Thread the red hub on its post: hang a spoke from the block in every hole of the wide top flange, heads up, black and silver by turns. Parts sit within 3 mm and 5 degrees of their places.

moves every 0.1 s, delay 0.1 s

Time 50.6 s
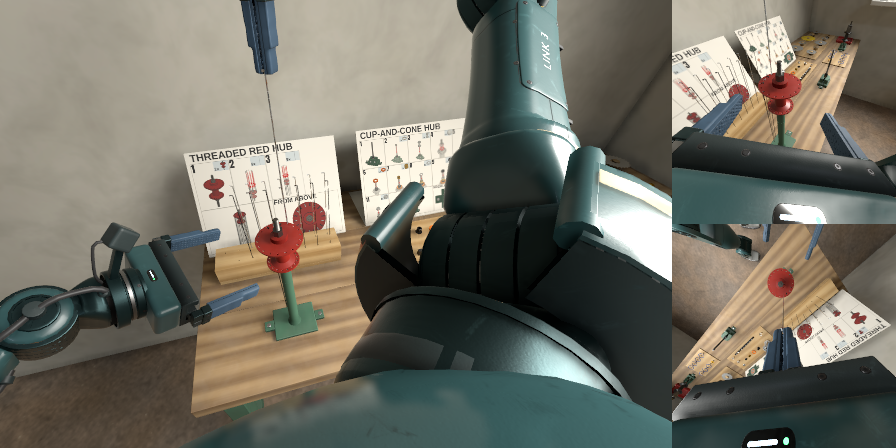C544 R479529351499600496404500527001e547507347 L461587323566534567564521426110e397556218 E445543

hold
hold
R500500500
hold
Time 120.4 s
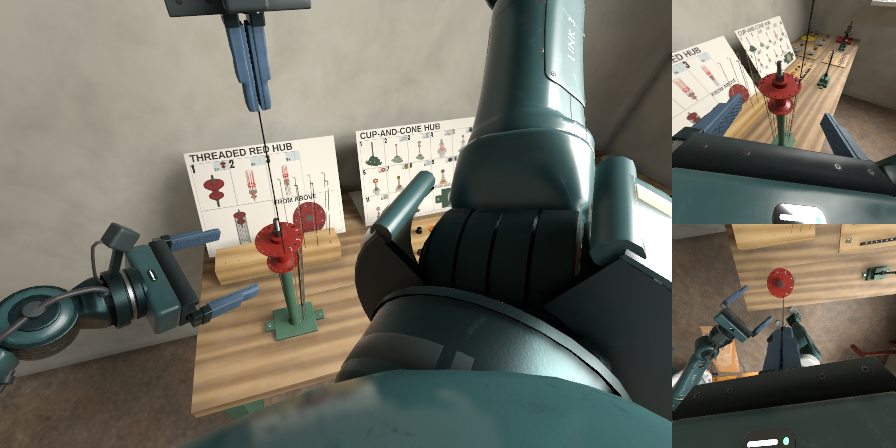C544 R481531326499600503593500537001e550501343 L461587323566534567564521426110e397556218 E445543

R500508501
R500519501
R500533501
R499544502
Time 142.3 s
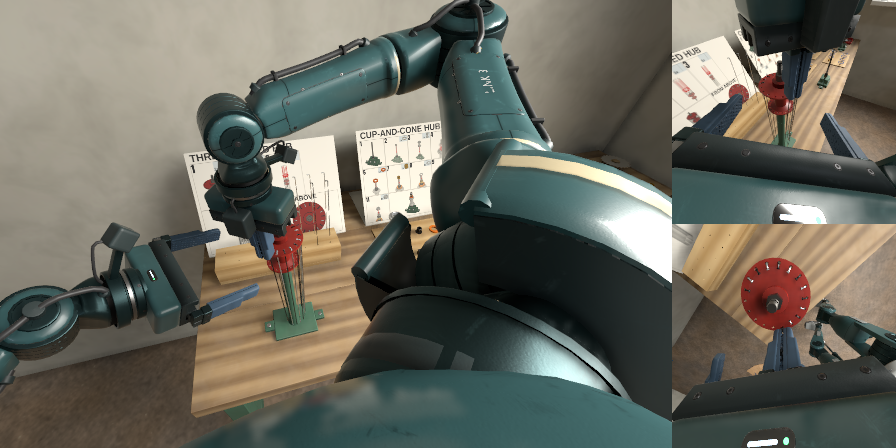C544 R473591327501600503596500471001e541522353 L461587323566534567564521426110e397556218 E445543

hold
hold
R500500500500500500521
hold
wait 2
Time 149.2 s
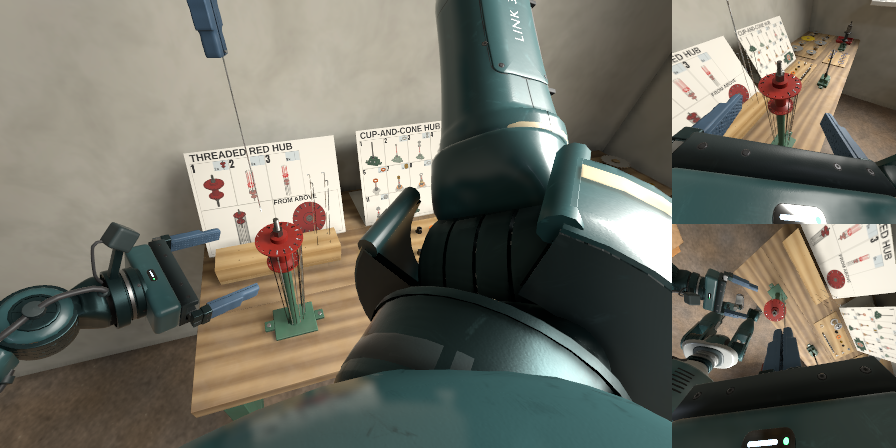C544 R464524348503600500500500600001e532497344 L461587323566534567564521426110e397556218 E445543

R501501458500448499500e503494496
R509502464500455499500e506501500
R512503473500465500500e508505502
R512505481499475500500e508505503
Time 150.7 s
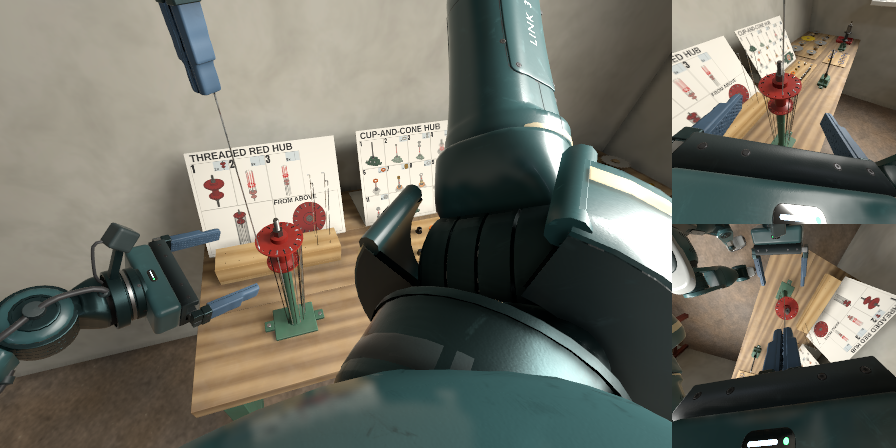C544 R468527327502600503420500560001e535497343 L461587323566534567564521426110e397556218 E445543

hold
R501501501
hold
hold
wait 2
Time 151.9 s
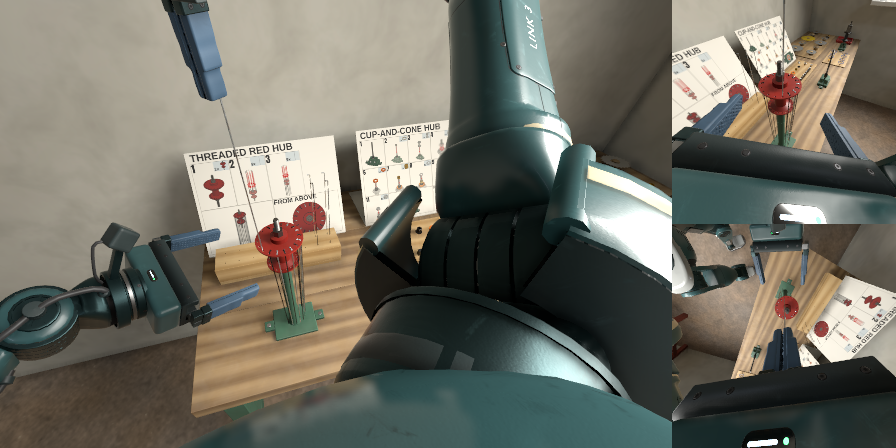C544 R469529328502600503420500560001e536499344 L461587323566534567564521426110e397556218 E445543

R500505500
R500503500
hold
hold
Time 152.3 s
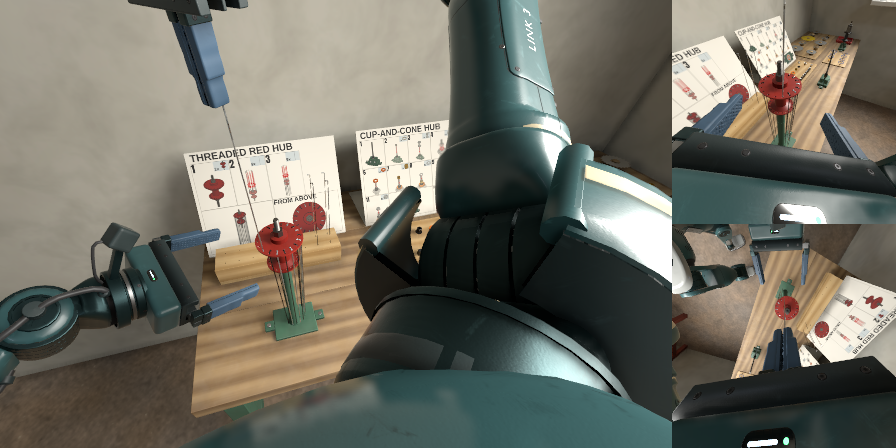C544 R469531328502600503420500561001e537500345 L461587323566534567564521426110e397556218 E445543

R500509500
R500519500
R500534501
R500545502e505515507
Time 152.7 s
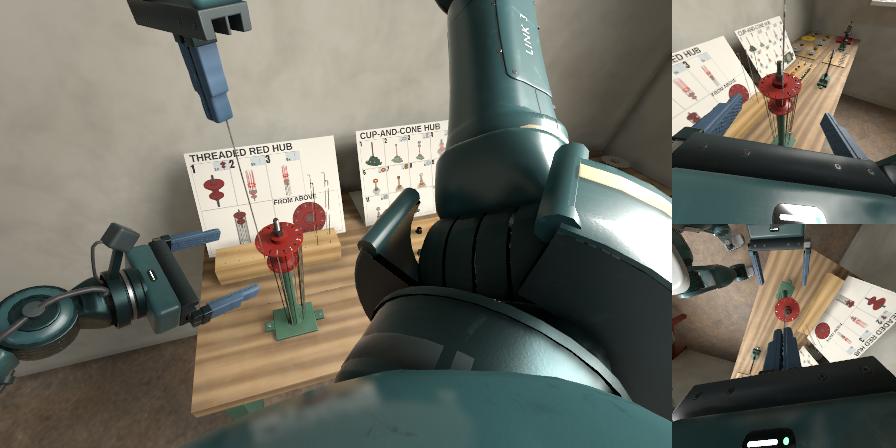C544 R469536328502600503420500560001e537501346 L461587323566534567564521426110e397556218 E445543

R500552502e505518508
R500554501e504519508
R500555501e502519508
R500553501e500518507
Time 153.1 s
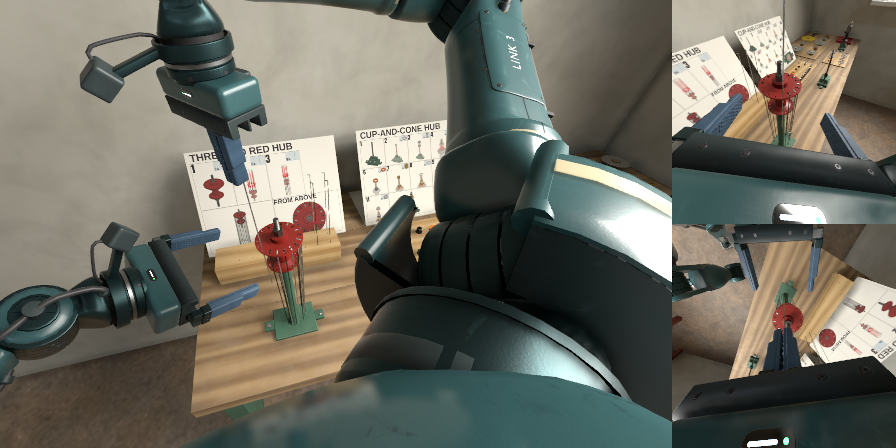C544 R469558329502600503420500560001e539509349 L461587323566534567564521426110e397556218 E445543

R500548501e499516506
R500540501
R500529501
R500519501
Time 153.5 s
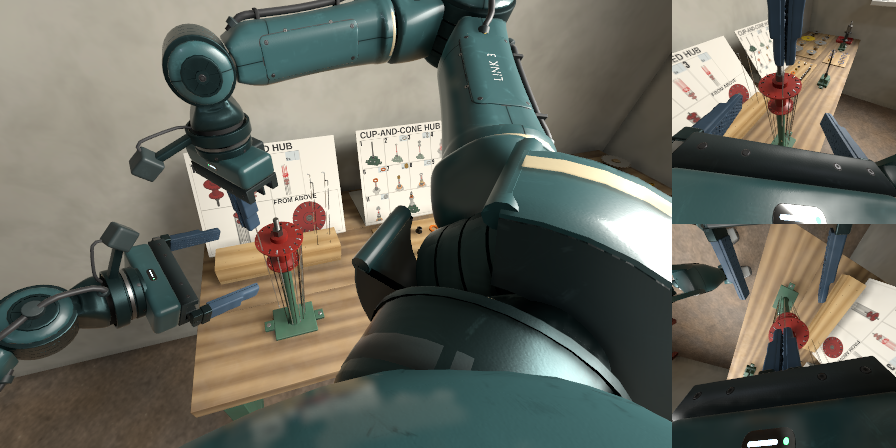C544 R469578329502600503420500560001e539515352 L461587323566534567564521426110e397556218 E445543

R500509500
hold
hold
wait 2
R500505500
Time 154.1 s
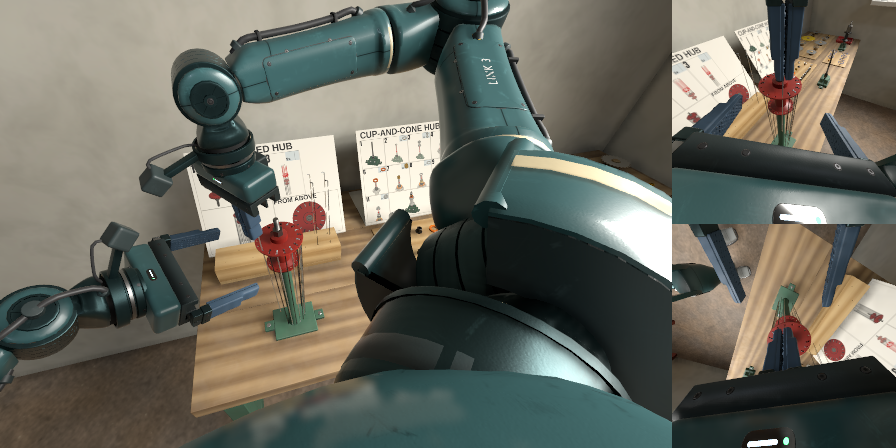C544 R469581329502600503420500561001e538517353 L461587323566534567564521426110e397556218 E445543

R500511500
R501518500
R501520501
R500517501
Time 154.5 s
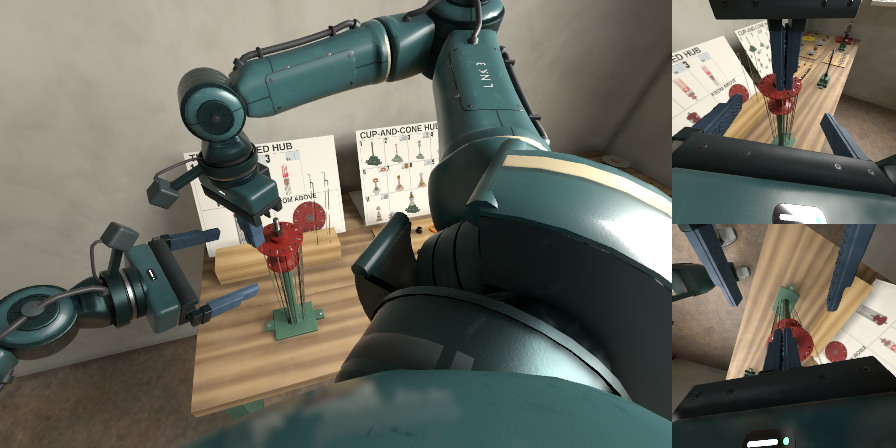C544 R470587329502600503420500561001e538519353 L461587323566534567564521426110e397556218 E445543

R500512500
R500506500
hold
R500500500
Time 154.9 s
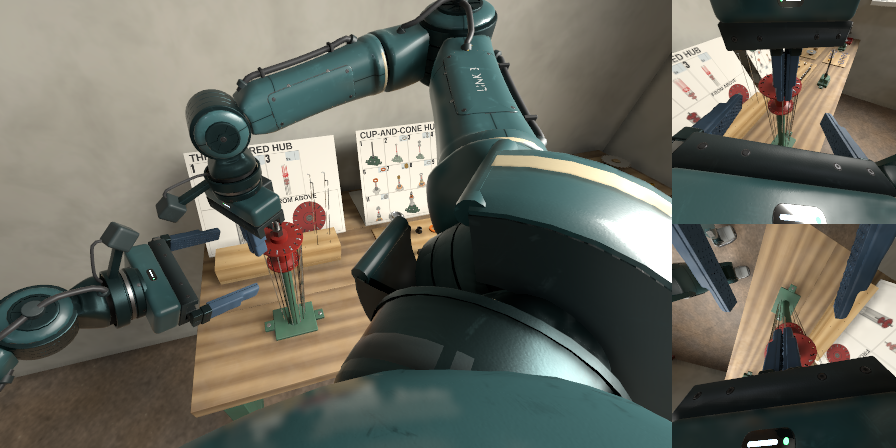C544 R470591329502600503420500561001e537521354 L461587323566534567564521426110e397556218 E445543

hold
hold
R500500500500500500521
hold
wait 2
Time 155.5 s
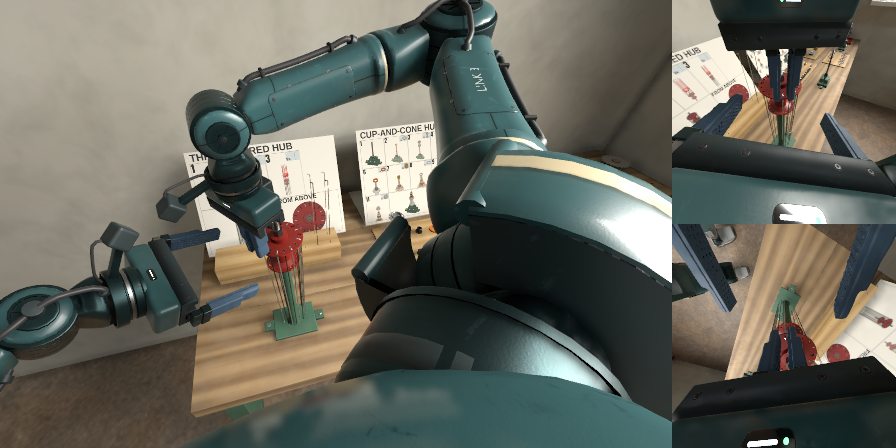C544 R470591329502600503420500561020e537521354 L461587323566534567564521426110e397556218 E445543

R500498500
R500491500e500493498
R500483500
R501474501
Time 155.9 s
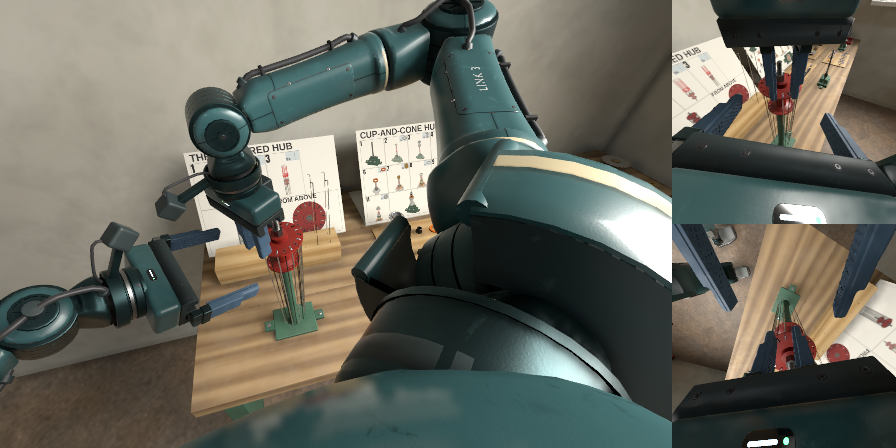C544 R470590329502600503420500561022e538520353 L461587323566534567564521426110e397556218 E445543

R501470503500501500500
R503476510500506500500
R506486517500512500500
R508493524500522500500
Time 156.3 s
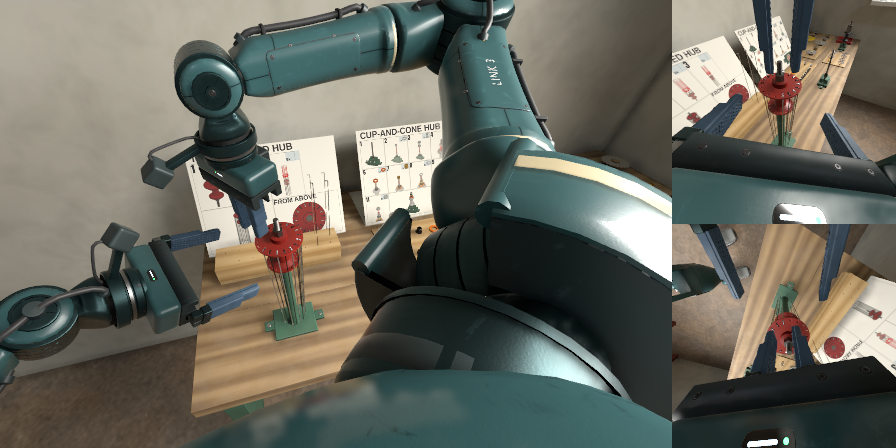C544 R470579331502600503423499563022e540518353 L461587323566534567564521426110e397556218 E445543

R510498528500532500500
R511501532499543500500e516506498
R512502534499550501500e516505497
R511502533500554501500e514510499
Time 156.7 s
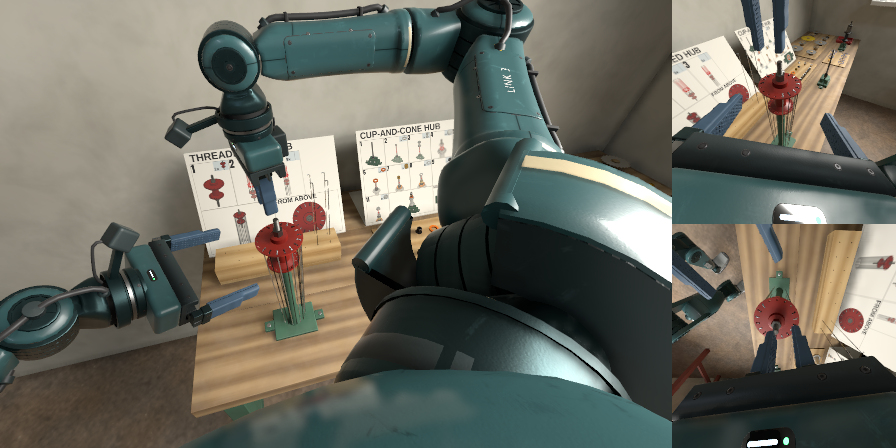C544 R474577343503600501459500591022e547520352 L461587323566534567564521426110e397556218 E445543

R511503533501556500500e512516501
R511505534500556500500e510513500
R512505534500556501500e511508498
R512505534501556501500
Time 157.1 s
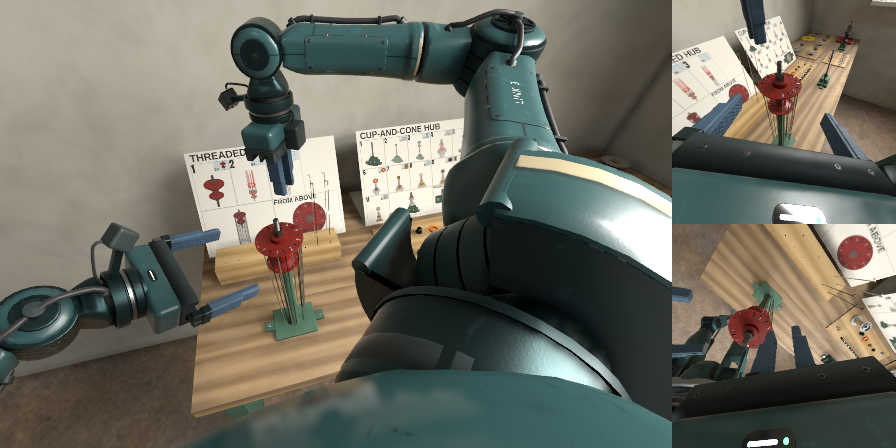C544 R479579357502600498538500592022e552526352 L461587323566534567564521426110e397556218 E445543

R511506533501556500500
R511506533501557500500
R511506533501556501500
R511507533501556501500
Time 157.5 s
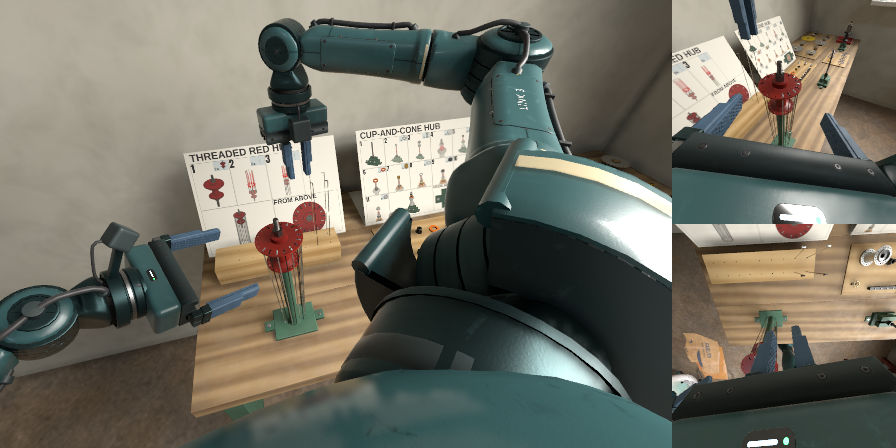C544 R484581372501600498594500534022e555528351 L461587323566534567564521426110e397556218 E445543

R510509530501556500500
R508513526501557500500
R506516520501555500500
R504518513501551500500
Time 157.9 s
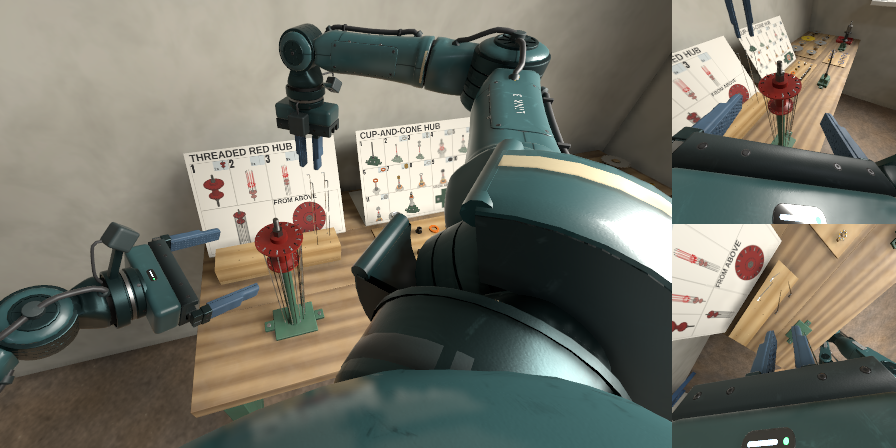C544 R488585385500600499588500452022e555530351 L461587323566534567564521426110e397556218 E445543

R503518508501546500500
R501516504500536500500
R501514502500525500500
R500510500501514500500
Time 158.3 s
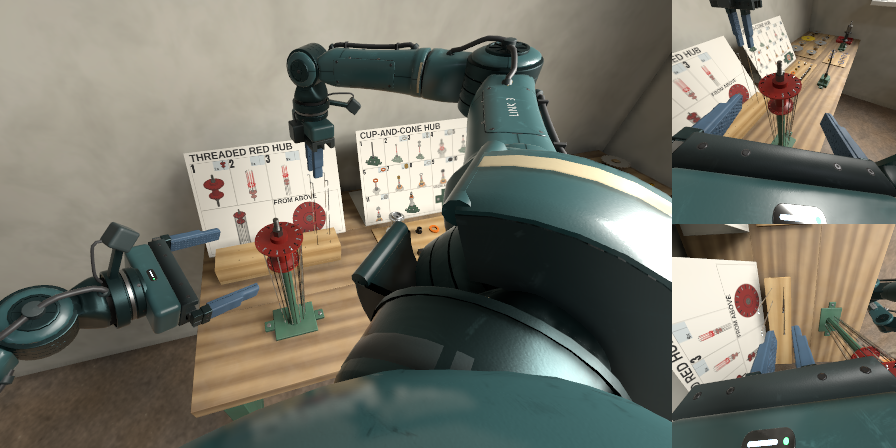C544 R490593389500600500539500408022e555532352 L461587323566534567564521426110e397556218 E445543

R500507500501507500500
hold
hold
hold
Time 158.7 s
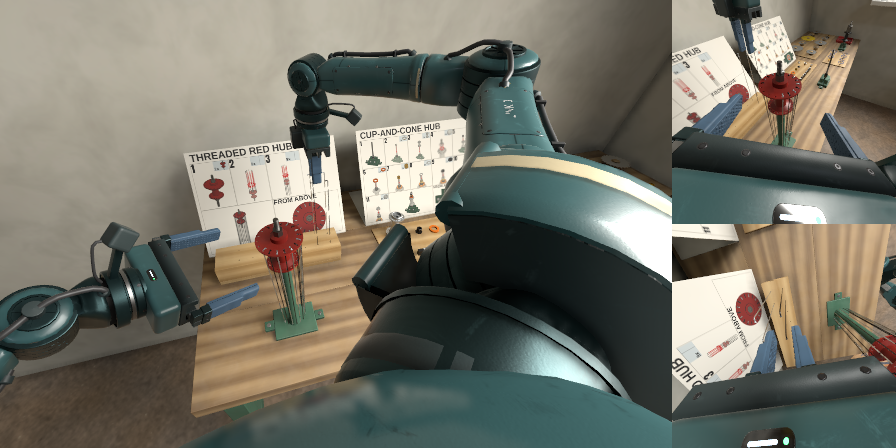C544 R490596389500600500526500403022e555533352 L461587323566534567564521426110e397556218 E445543

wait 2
R500504499
R500508498
R501509499
R500506500
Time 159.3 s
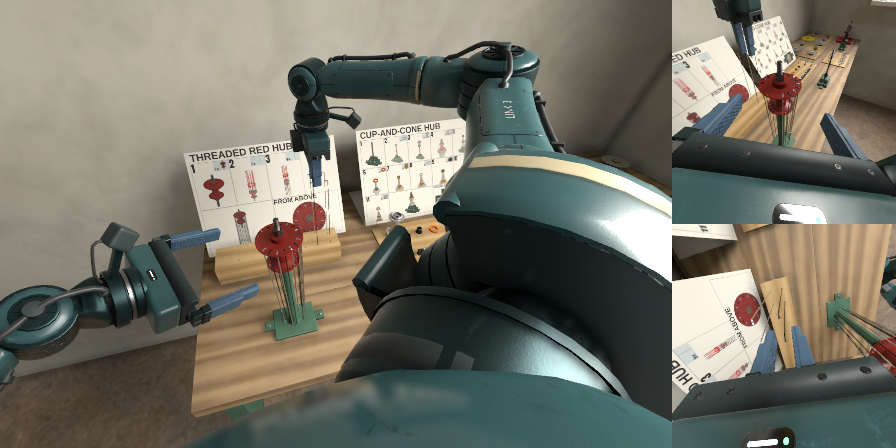C544 R490598388500600500526500403022e555533352 L461587323566534567564521426110e397556218 E445543

R500503500
hold
hold
R500500500500500500478
hold
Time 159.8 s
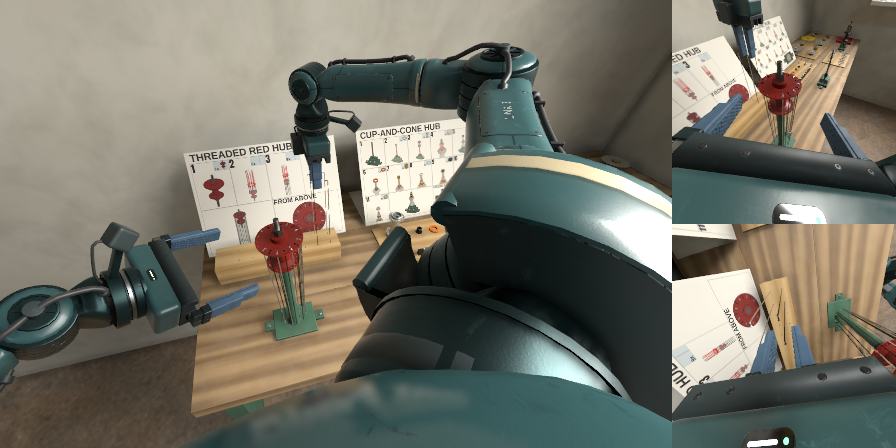C544 R490599388500600500526500403022e555534352 L461587323566534567564521426110e397556218 E445543

hold
hold
hold
hold
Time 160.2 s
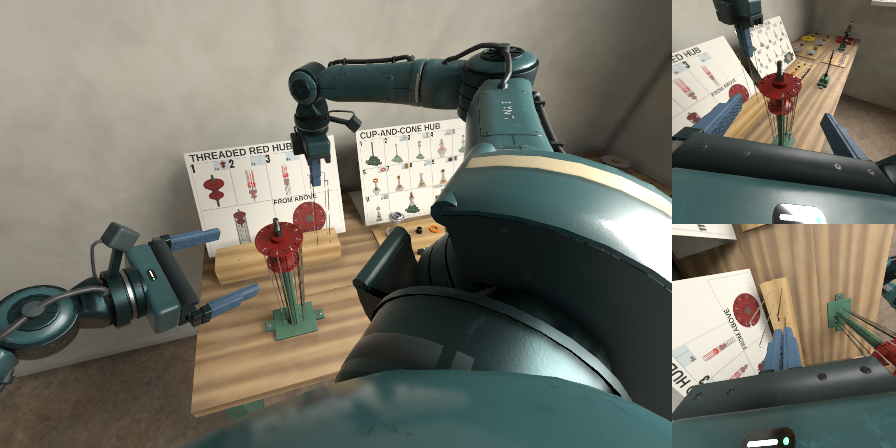C544 R490599388500600500526500403001e555534352 L461587323566534567564521426110e397556218 E445543

R500499500
R500491500
R500480500
R500466500
R499454499500499500500
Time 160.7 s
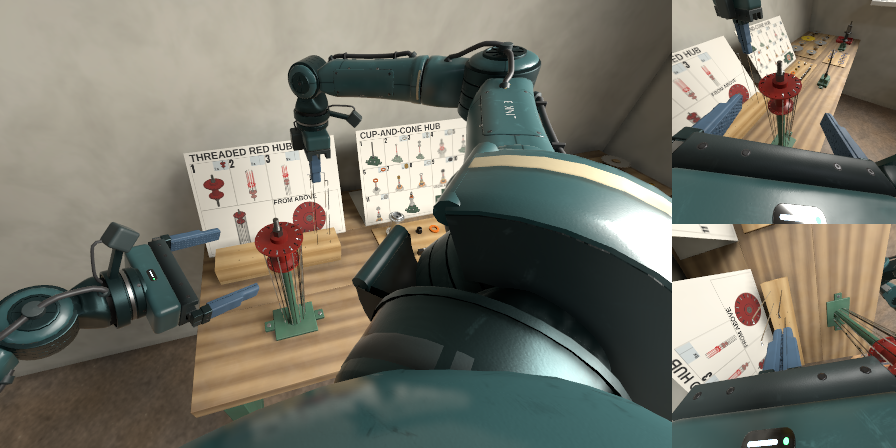C544 R490595388500600500526500403001e555533352 L461587323566534567564521426110e397556218 E445543

R497450496499494500500
R495451492499487500500e495487500
R493455486500476500500e496485499
R490458481500465500500
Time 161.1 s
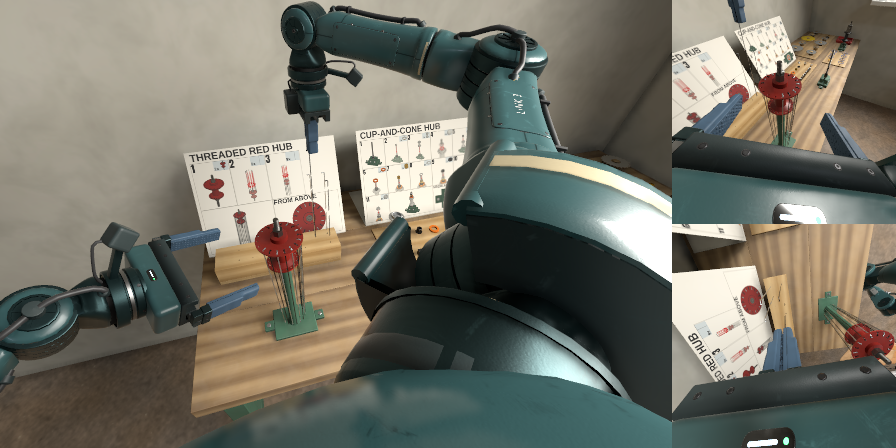C544 R489575387499600500535500406001e554529352 L461587323566534567564521426110e397556218 E445543

R488460480500455500500
R486460479500449500500
R485460478499445499500e484481500
R484461478499444499500e482479499
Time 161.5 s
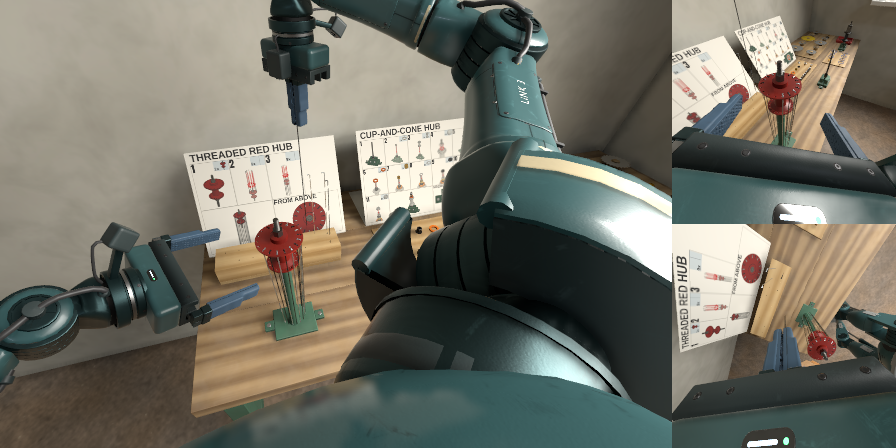C544 R483555377499600500589501454001e549521352 L461587323566534567564521426110e397556218 E445543

R484461477499443499500e481480498
R484461477499444500500e481477496
R483461476499444500500e482468491
R483461473500443499500e483463487
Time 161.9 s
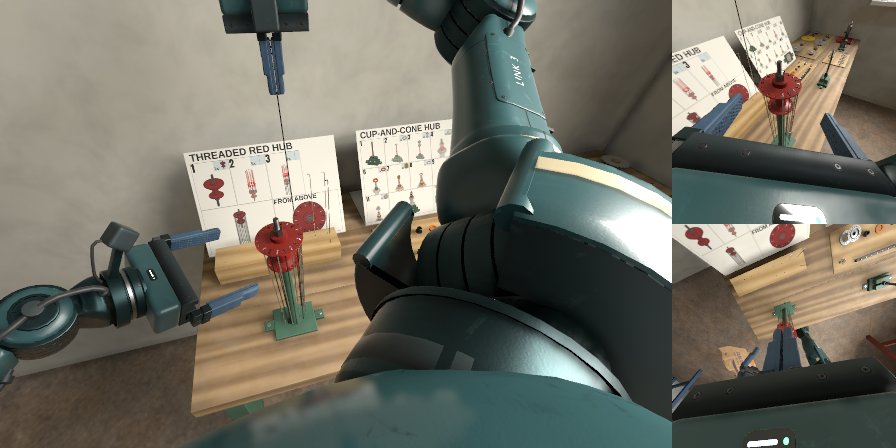C544 R477540369500600498597500525001e543514351 L461587323566534567564521426110e397556218 E445543

R482466468500444499500e483466486
R480473463500444499500e482473487
R478483459500444499500e483479488
R480493455500444499500e485483490
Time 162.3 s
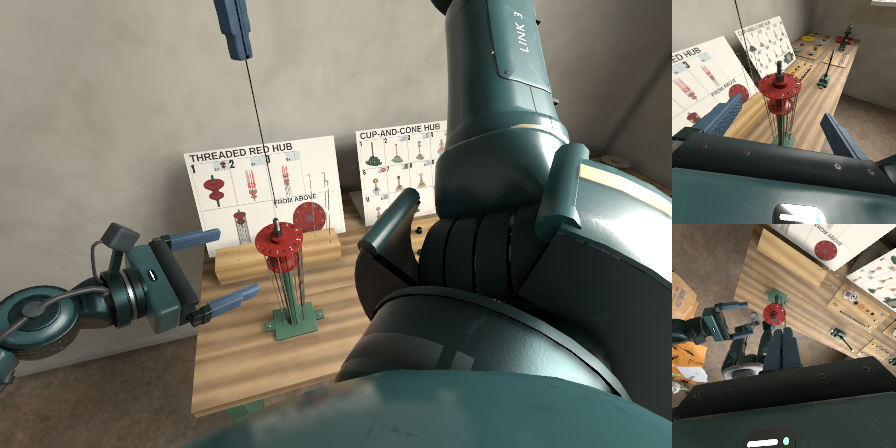C544 R469525355502600499546500589001e536500345 L461587323566534567564521426110e397556218 E445543

R488499456500447499500e491491495
R498501461499452499500e497498499
R505505470499462499500
R508507479500473500500
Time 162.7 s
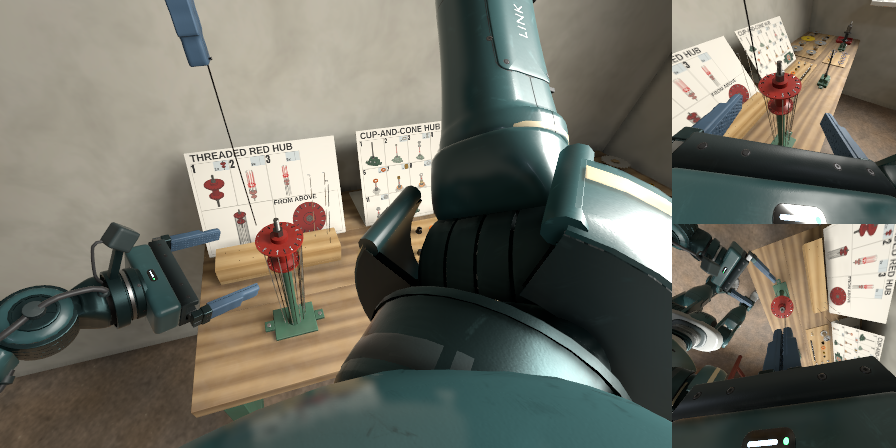C544 R464524337503600502470500595001e531496343 L461587323566534567564521426110e397556218 E445543

R507508488500484500500
R503508495499493500500
hold
R500502500
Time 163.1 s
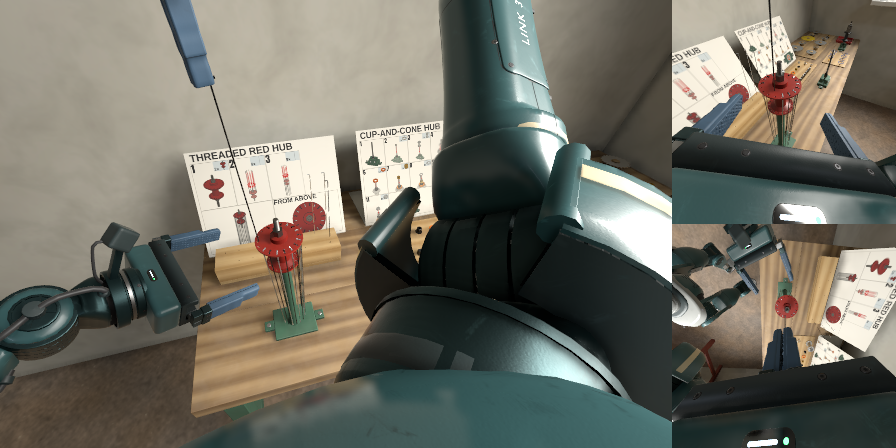C544 R466527331503600502445500584001e533498344 L461587323566534567564521426110e397556218 E445543

R500500500500500500500
hold
hold
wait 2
R500502500
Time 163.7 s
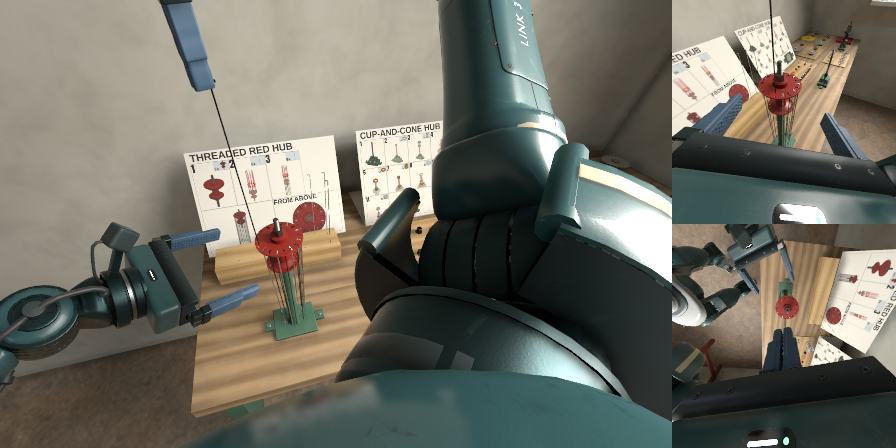C544 R466527331503600502445500583001e533498344 L461587323566534567564521426110e397556218 E445543

R499504500
R499505501
R499505501
R500506500
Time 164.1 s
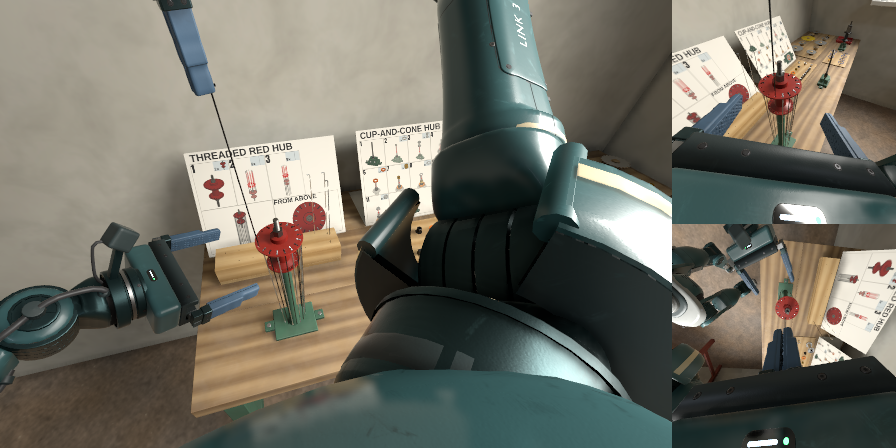C544 R466529331503600502445500584001e533499344 L461587323566534567564521426110e397556218 E445543

R501505500
R500503500
R500501500
hold
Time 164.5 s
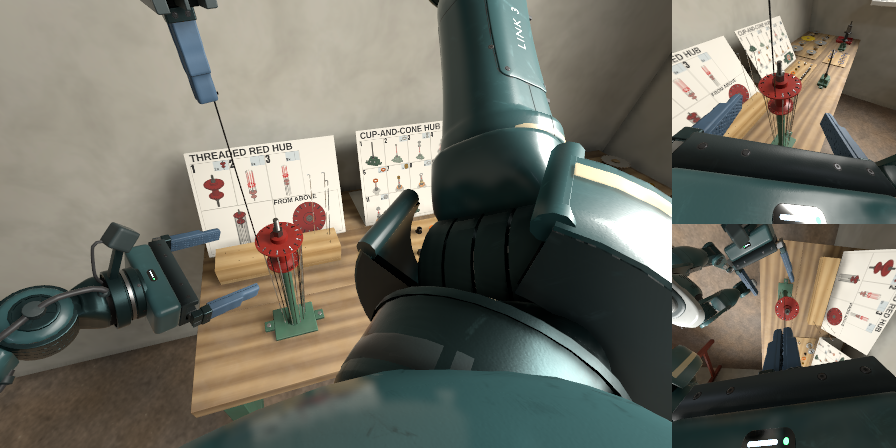C544 R466531331503600502445500584001e534500345 L461587323566534567564521426110e397556218 E445543

hold
R500508500
R500518501
R500532501e506510505
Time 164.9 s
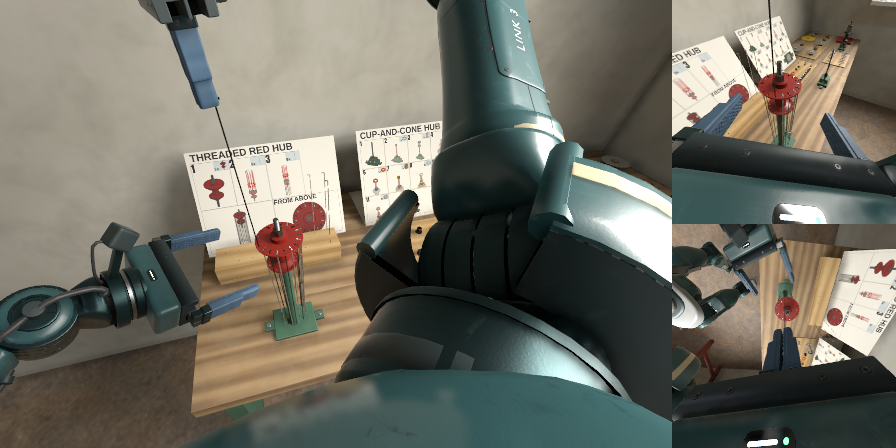C544 R466533331503600502445500583001e534500345 L461587323566534567564521426110e397556218 E445543

R501544502e507514507
R501550501e506518509
R501553501e504520509
R501554502e503520508
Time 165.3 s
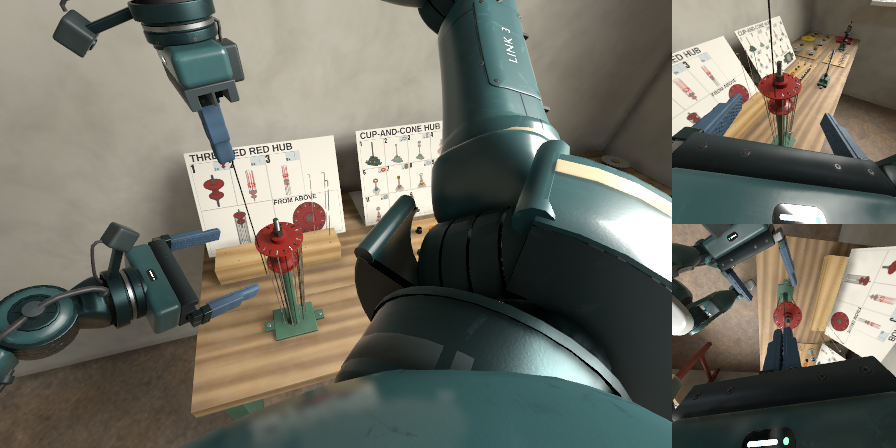C544 R466552331503600502445500583001e536506348 L461587323566534567564521426110e397556218 E445543

R501553502e501520508
R501552501e500518507
R501552501e498516506
R500546501
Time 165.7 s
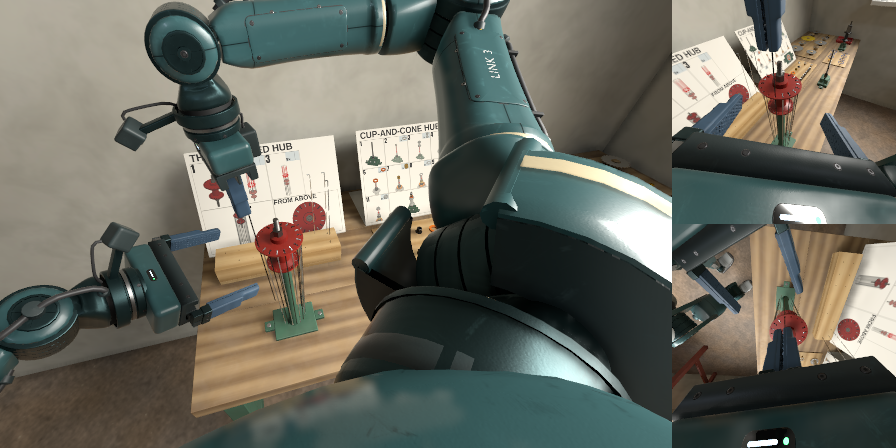C544 R467578332503600502445500584001e536516352 L461587323566534567564521426110e397556218 E445543

R500539501
R500528501
R501518500
R500508500
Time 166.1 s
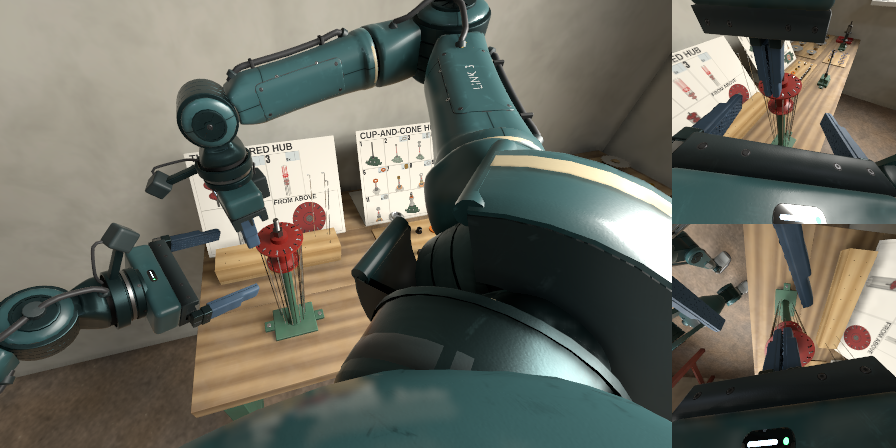C544 R467590332503600502445500584001e535520354 L461587323566534567564521426110e397556218 E445543

hold
hold
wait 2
R500500500500500500521
hold
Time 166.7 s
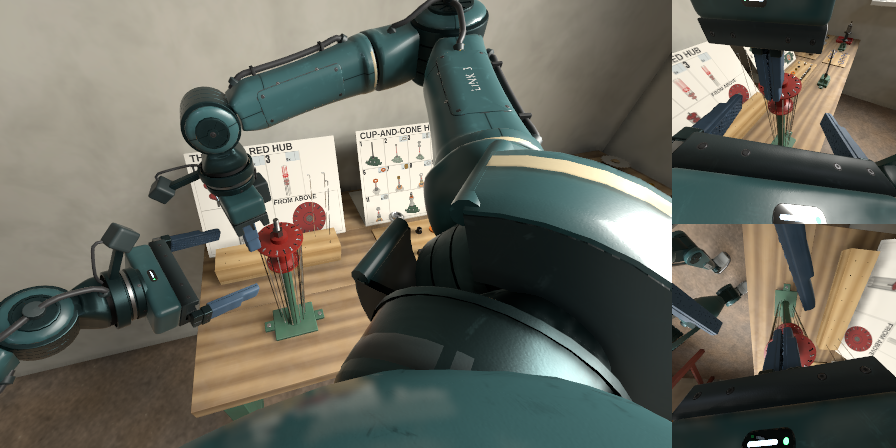C544 R467591332503600502445500584001e535521354 L461587323566534567564521426110e397556218 E445543

hold
hold
hold
hold
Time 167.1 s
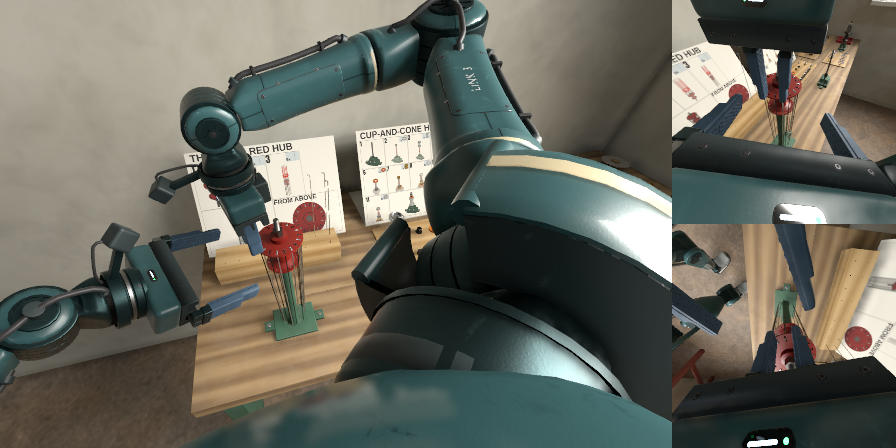C544 R467591332503600502445500584022e535521354 L461587323566534567564521426110e397556218 E445543

R500495500
R500487500
R501478501
R501470502e505489496
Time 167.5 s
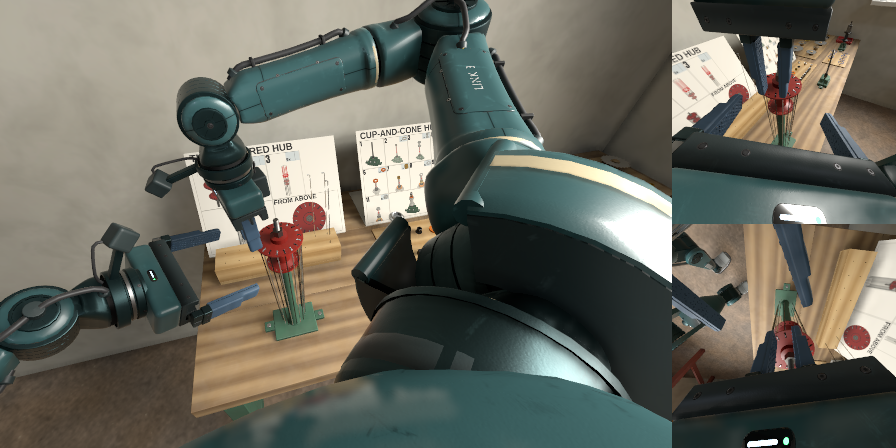C544 R467588332503600502445500583022e535520354 L461587323566534567564521426110e397556218 E445543

R503471507500504500500
R505480515500510500500
R508491525500519500500
R510497532500530500500
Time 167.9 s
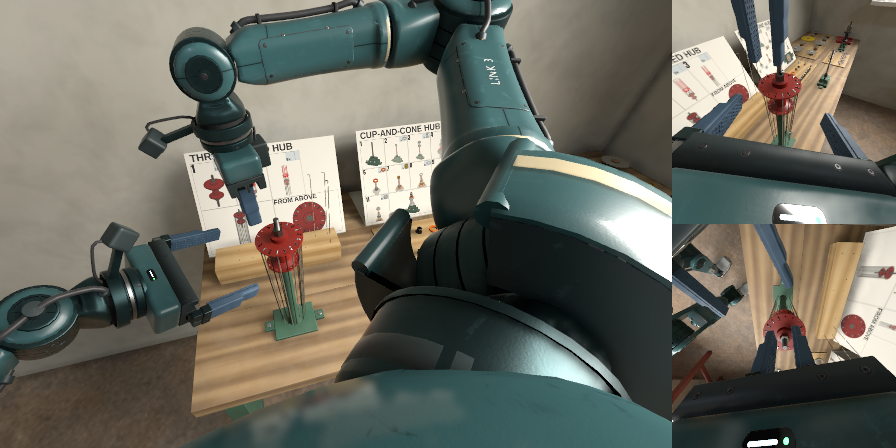C544 R468577337503600502454500589022e539517353 L461587323566534567564521426110e397556218 E445543

R512500537500541500500
R512502539500549501500e516505498
R512504539500553501500
R512504538501555501500
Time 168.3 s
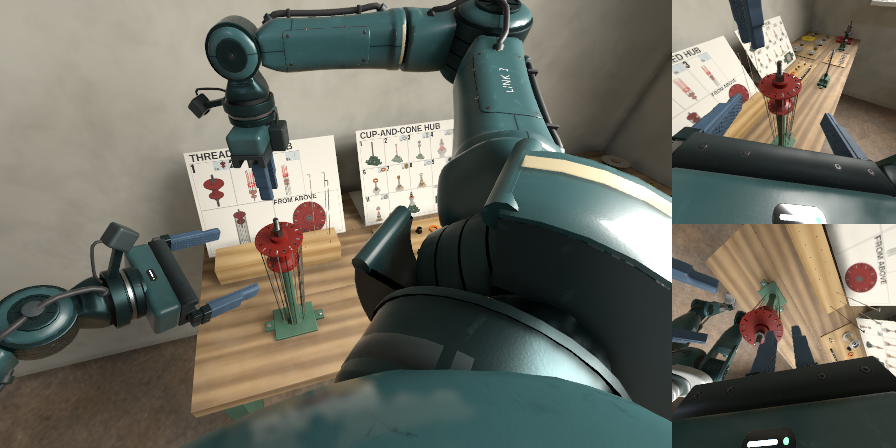C544 R473578353503600499516500599022e546521352 L461587323566534567564521426110e397556218 E445543

R513505538501556500500e510514501
R512506539500556501500e507513501
R512506539500556501500e505507500
R512506539501555500500e502503500
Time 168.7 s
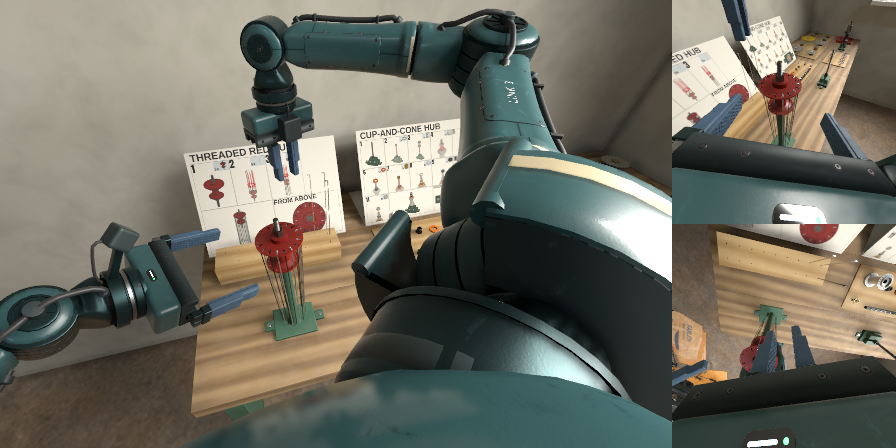C544 R479580369501600497584501555022e550525352 L461587323566534567564521426110e397556218 E445543

R512506539501555500500e500505501
R512506539501556500500e500507501
R512508536501556500500e497506502
R510511533501555500500e496501501
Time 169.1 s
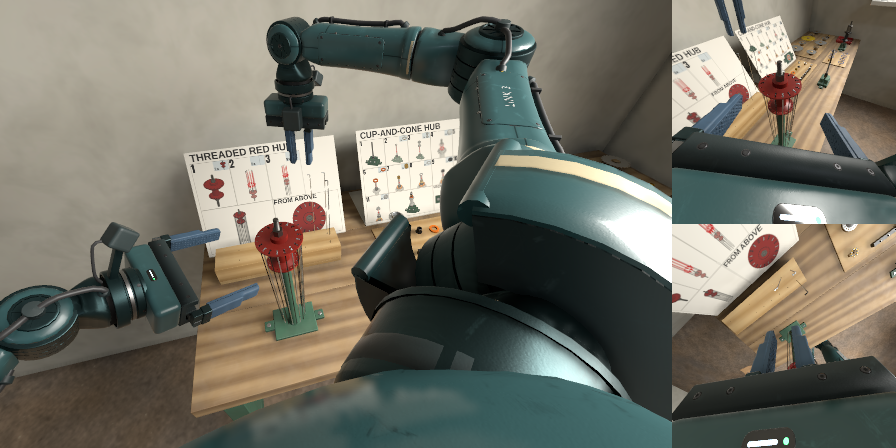C544 R484583386500600498597500476022e551528353 L461587323566534567564521426110e397556218 E445543

R508515527501554500500
R505519519501551500500
R503520511501543500500
R502518505501532500500
